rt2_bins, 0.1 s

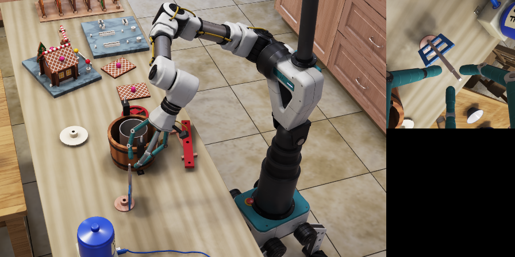R 692 53 203, 50 -3 -86, 86 -5 50, 32, tips 0 -22 200, 19 11 200, -19 11 199. Base. Camera 1202 1118 1435, -41 -61 -68, -86 50 6

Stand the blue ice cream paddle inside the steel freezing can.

0 131 127 122 128 128 128 208 128 128 128 128 128 128 128 128 128 128 128 128
